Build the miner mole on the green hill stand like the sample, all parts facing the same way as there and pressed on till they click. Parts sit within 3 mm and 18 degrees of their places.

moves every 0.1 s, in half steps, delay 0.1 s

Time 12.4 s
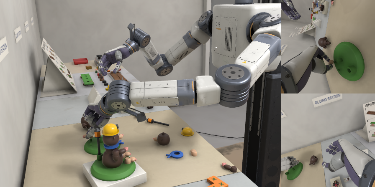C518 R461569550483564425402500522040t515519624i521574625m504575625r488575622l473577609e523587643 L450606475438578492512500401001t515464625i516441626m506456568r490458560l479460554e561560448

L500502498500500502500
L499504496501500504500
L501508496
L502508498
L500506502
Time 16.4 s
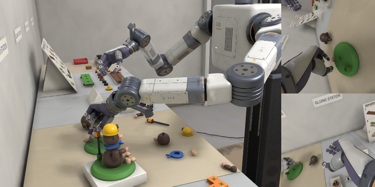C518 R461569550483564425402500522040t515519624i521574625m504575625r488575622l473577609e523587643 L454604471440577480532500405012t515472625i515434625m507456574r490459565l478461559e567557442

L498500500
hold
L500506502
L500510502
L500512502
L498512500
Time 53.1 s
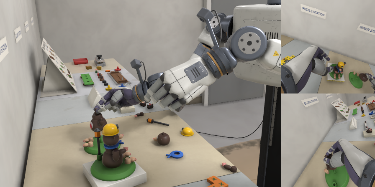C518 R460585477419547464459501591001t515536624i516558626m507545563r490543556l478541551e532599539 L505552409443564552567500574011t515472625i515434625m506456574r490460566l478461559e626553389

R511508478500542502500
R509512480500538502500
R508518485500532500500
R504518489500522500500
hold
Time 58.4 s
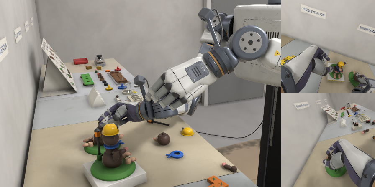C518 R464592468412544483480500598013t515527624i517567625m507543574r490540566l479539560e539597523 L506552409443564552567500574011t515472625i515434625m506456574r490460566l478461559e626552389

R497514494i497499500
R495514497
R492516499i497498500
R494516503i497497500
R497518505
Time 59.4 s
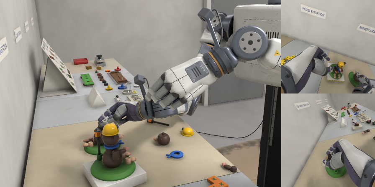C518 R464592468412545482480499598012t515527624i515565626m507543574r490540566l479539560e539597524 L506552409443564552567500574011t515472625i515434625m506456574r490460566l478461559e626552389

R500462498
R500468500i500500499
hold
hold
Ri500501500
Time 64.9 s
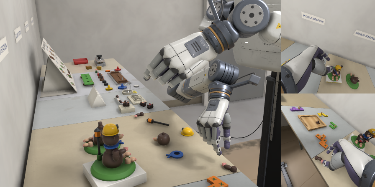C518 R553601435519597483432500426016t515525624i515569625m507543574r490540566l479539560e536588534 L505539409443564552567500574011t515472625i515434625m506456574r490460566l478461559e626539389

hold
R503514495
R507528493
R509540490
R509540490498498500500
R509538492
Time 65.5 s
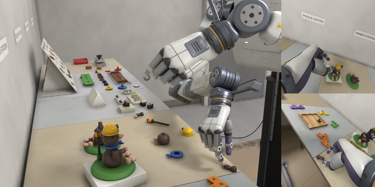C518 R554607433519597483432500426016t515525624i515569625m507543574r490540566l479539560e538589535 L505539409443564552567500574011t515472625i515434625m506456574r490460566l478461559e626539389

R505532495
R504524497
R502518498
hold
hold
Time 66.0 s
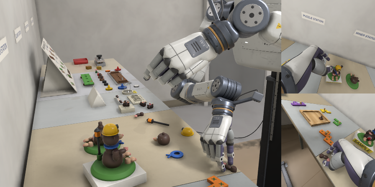C518 R555613432519596482433500426016t515525624i515569625m507543574r490540566l479539560e540590536 L505539409443564552567500574011t515472625i515434625m506456574r490460566l478461559e626539389

hold
Rt500505500i500496500
hold
Rt500505500i500496500
Rt500505500i500496500
Rt500504500i500496500
Rt499505500i500496500
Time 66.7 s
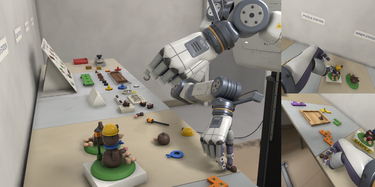C518 R555613432519596482433500426008t515530625i515564625m507543574r490540566l479539560e540590536 L505539409443564552567500574011t515472625i515434625m506456574r490460566l478461559e626539389

Rt499505500i500495500
Rt500505500i501496500
Rt500503500i500499500
Rt500505498i500496498m499500499r500500499l500500499
Rt501509497i501492497m500500497r500500497l500500497
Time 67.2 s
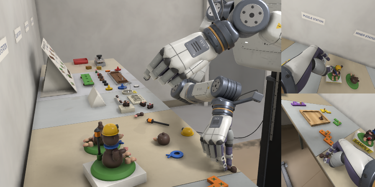C518 R555613432519596482433499426002t515535625i516560626m507543574r490540566l479539560e540590536 L505539409443564552567500574011t515472625i515434625m506456574r490460566l478461559e626539389

Ri502491497l501500497
Rt500506498i501494498m500500497r500500497
Rt500504499i500496499m500500497r500500497l501501498
R502494500i500496499m500500497l500500498
R502482500m500500497r500501498l500501498e491494493
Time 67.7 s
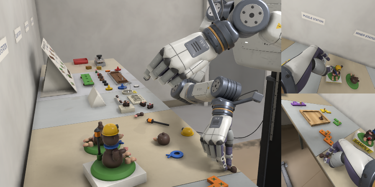C518 R555613432519596482433499426001t515536624i516559625m506544571r490540563l479540556e540590536 L505539409443564552567500574011t515472625i515434625m506456574r490460566l478461559e626539389

R500472500
R500468500
R500468500
R500464498
R500470500
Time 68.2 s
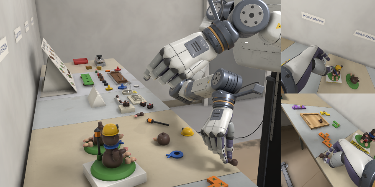C518 R555606432519596482433499426001t515535625i516559625m507544568r491541561l479541555e538589534 L505539409443564552567500574011t515472625i515434625m506456574r490460566l478461559e626539389

R500484500
hold
hold
hold
R483490505500494500500
R461480510502488502500
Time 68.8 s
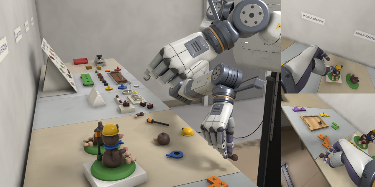C518 R555603432519596482433499426001t515535625i516559625m507544568r491541561l479541555e538588533 L505539409443564552567500574011t515472625i515434625m506456574r490460566l478461559e626539389

R432476517502482502500
R416482522502478502500
R399486527500474502500e433462549
R391486528501474504500
R387486530501476504500
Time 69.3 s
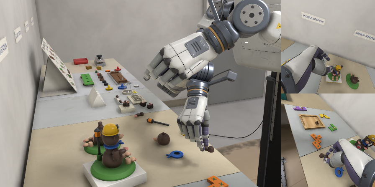C518 R537599437520597487447500415001t515535625i516559625m507544568r491541561l479541555e526583540 L505539409443564552567500574011t515472625i515434625m506456574r490460566l478461559e626539389

R389488530503476504500
R389490530502476502500
R387488530500478502500
R387490530500478502500
R387490530501478504500t501506498i501495498r499501499
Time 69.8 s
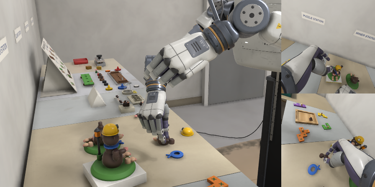C518 R510596445520598492465499406001t515535625i516559625m507544568r491541561l479541555e514572550 L505539409443564552567500574011t515472625i515434625m506456574r490460566l478461559e626539389

R389492530501478504500t501507498i501494498m500500499l500500499
R388492532501476504500i501493498m500500498r499501498
R390492534501476504500t501508498i501492498m500500497r500501498l500500498
R390492534501476504500t501508497r500501497l500501498
R392494536501474504500t501509497m500501498
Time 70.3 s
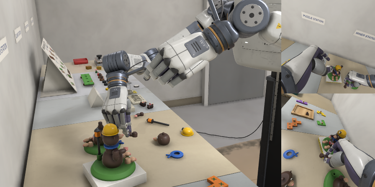C518 R482594452518598496484499401001t515536624i516559625m507544566r490542559l478541553e507563552 L505539409443564552567500574011t515472625i515434625m506456574r490460566l478461559e626539389

R396496535499472504500m500501498r500501498l500501498
R410500535499474506500
R427502534499476506500
R451506534501480504500
R467510532501486504500
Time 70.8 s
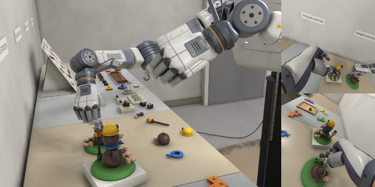C518 R460593461515599499505498400001t515536624i516559625m507545563r490543556l478542551e503554546 L505539409443564552567500574011t515472625i515434625m506456574r490460566l478461559e626539389

R485510521t500505498i501494498l500500501
Rt500503499i500496499m500499502r500499501l501499502
Rm500499503r500499502l501499503
Rm500499503r500499503
Rm500500503
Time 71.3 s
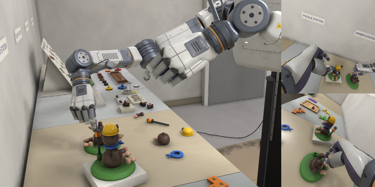C518 R457595465514599500509499400001t515535624i516559625m507544565r490542558l479541553e502553545 L505539409443564552567500574011t515472625i515434625m506456574r490460566l478461559e626539389

hold
R498504500
R498504498
R500506498
R500504498
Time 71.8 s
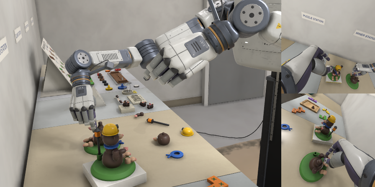C518 R457595464514599500509499400001t515535624i516559625m507544568r490542559l479541554e502553545 L505539409443564552567500574011t515472625i515434625m506456574r490460566l478461559e626539389

R500508500
R500506500
R501506496
hold
R500502498
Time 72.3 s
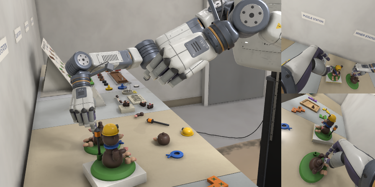C518 R457597464514599500509499400001t515535624i516559625m507544568r490542559l479541554e503553544 L505539409443564552567500574011t515472625i515434625m506456574r490460566l478461559e626539389

R499502504
R499502506
hold
R500502500
R499504496
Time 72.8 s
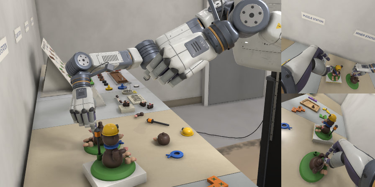C518 R457597465514599500509499400001t515535624i516559625m507544568r490542559l479541554e503553545 L505539409443564552567500574011t515472625i515434625m506456574r490460566l478461559e626539389

R501504496
hold
R500502500
R498504502
hold
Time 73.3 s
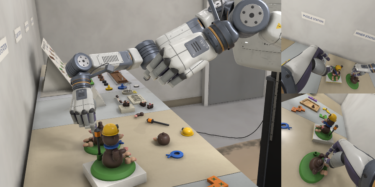C518 R457598464514599500509499400001t515535624i516559625m507544568r490542559l479541554e503553544 L505539409443564552567500574011t515472625i515434625m506456574r490460566l478461559e626539389

R500504500
R500502500
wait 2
Rt500503499i500497499l500499501
Rt500501500i500499500l500500501
Rt500499500i500501500l500501500
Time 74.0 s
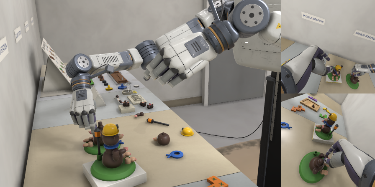C518 R457598464514599500509499400001t515535624i516559625m507544568r490542559l479541554e503554544 L505539409443564552567500574011t515472625i515434625m506456574r490460566l478461559e626539389

Rt500497500i500503500l500501499
Rt500496500i499504500
hold
Rt500497500m500500502r500500502l500500502
Ri500501500r500500503
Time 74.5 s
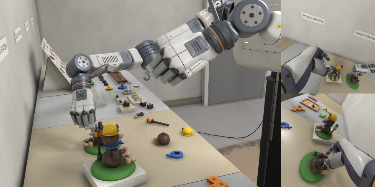C518 R457598464514599500509499400007t515531624i515563626m507544568r490542560l478541554e503554544 L505539409443564552567500574011t515472625i515434625m506456574r490460566l478461559e626539389

Rl501498503
Rm499500502r500500502l501498503
Rr500500502
Rm500500502r500499501
R502498498500502500500m500500502r500499501
R502488498500508500500r500499501
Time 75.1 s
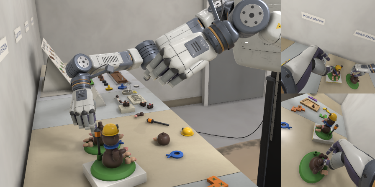C518 R457598464514599500509499400009t515530624i515564626m506544571r490541564l479539558e503554544 L505539409443564552567500574011t515472625i515434625m506456574r490460566l478461559e626539389

R502480498498514500500
R502478500498524500500m500500501l500500501
R504484499500534500500m500500501r500500501
R502490500500540500500m500500501e501512542
R504494497500542500500m500500501e502510540
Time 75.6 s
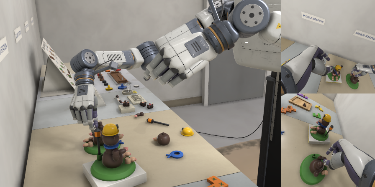C518 R458594464514599497491499400009t515530624i515564626m506544573r490541565l478539559e503555549 L505539409443564552567500574011t515472625i515434625m506456574r490460566l478461559e626539389

R504496497498542500500r500500501
R504496497498540500500
R504498497500540500500
R504498497500540498500
R507500495500536498500
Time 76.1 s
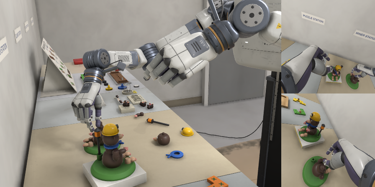C518 R458594463512599493460498408009t515530624i515564626m506544574r490541566l478539559e504558558 L505539409443564552567500574011t515472625i515434625m506456574r490460566l478461559e626539389

R507502493500530500500
R507502495500518500500
R504500497500508500500
hold
hold
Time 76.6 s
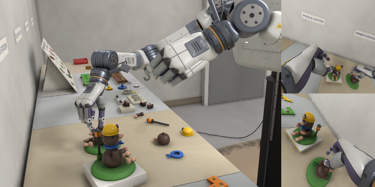C518 R460594462511599490442498419009t515530624i515564626m506544574r490541566l478539559e505560559 L505539409443564552567500574011t515472625i515434625m506456574r490460566l478461559e626539389

hold
R500506500
R500510500
R500514500
R500512500
R500514500
R500516500
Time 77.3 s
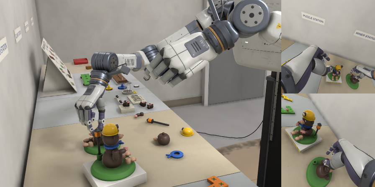C518 R460596462511599490442498418009t515530624i515564626m506544574r490541566l478539559e505561559 L505539409443564552567500574011t515472625i515434625m506456574r490460566l478461559e626539389

R500518500
R502522500
R500526500
R498530502t500499501
R497530505
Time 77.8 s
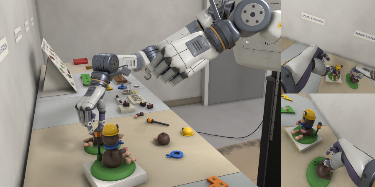C518 R460596462510599490442497418009t515530624i515564626m506544574r490541566l478539559e506561559 L506539409443564552567500574011t515472625i515434625m506456574r490460566l478461559e626539389

R497530505
R501530504t500498501
R505530503t499497501
R506530497
R505530493t499495501
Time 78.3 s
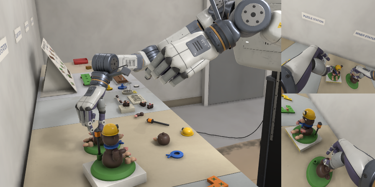C518 R460596462510599490442497418007t516532624i515564626m506544574r490541566l478539559e506561559 L506539409443564552567500574011t515472625i515434625m506456574r490460566l478461559e627539389

R499530492
R493530495t501495502
R492530499
R497528505
R501514506t501499501
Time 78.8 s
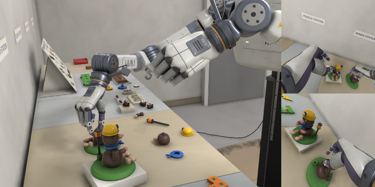C518 R459596461510599490442498418011t514528625i515564626m506544574r490541566l478539559e506561558 L506539409443564552567500574011t515472625i515434625m506456574r490460566l478461559e626539389

R503496506
R500478502
R500464502
R502468500t500501499
R502484500t500502499
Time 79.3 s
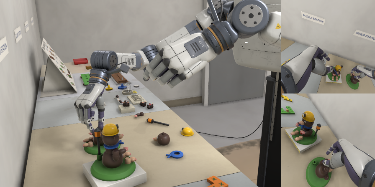C518 R459593462511599490442499418012t515527626i515564626m506544574r490541566l478539559e505560559 L505539409443564552567500574011t515472625i515434625m506456574r490460566l478461559e626539389

hold
hold
hold
hold
R507484515500492500500
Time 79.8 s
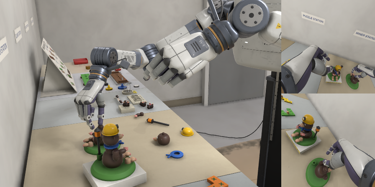C518 R460591462511599490442498418010t515529625i515564626m506544574r490541566l478539559e505559559 L505539409443564552567500574011t515472625i515434625m506456574r490460566l478461559e626539389

R513474530502482502500
R521474553502470502500
R530488570502462502500t500496500i500504500
R535500588500458502500e506488586
R540506597500456502500
